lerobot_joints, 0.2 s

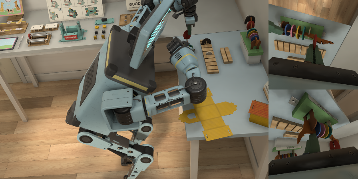R joints 130 -7 -84 101 -123 69 -120, 430 239 107, 41 57 -71, -81 59 0, 0. L joints 147 69 -85 112 -73 109 -132, 442 363 158, 1 0 -100, -2 100 0, 3. Torso joints 262. Base. Camera 271 -1170 1268, -10 70 -71, 99 2 -12
{"right_j1.pos": 130.2, "right_j2.pos": -7.4, "right_j3.pos": -83.9, "right_j4.pos": 100.8, "right_j5.pos": -122.7, "right_j6.pos": 69.3, "right_j7.pos": -119.7, "right_grip.pos": 0, "left_j1.pos": 147.0, "left_j2.pos": 69.0, "left_j3.pos": -85.1, "left_j4.pos": 112.5, "left_j5.pos": -73.0, "left_j6.pos": 109.2, "left_j7.pos": -132.4, "left_grip.pos": 3, "t1.pos": 262.5, "forward.pos": 0.0, "left.pos": 0.0, "turn_left.pos": 0.0}

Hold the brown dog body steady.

{"right_j1.pos": 130.1, "right_j2.pos": -7.5, "right_j3.pos": -84.1, "right_j4.pos": 100.5, "right_j5.pos": -122.5, "right_j6.pos": 69.3, "right_j7.pos": -119.9, "right_grip.pos": 0, "left_j1.pos": 145.3, "left_j2.pos": 69.8, "left_j3.pos": -85.5, "left_j4.pos": 113.6, "left_j5.pos": -74.3, "left_j6.pos": 107.6, "left_j7.pos": -132.7, "left_grip.pos": 0, "t1.pos": 262.3, "forward.pos": 0.0, "left.pos": -0.1, "turn_left.pos": 0.0}
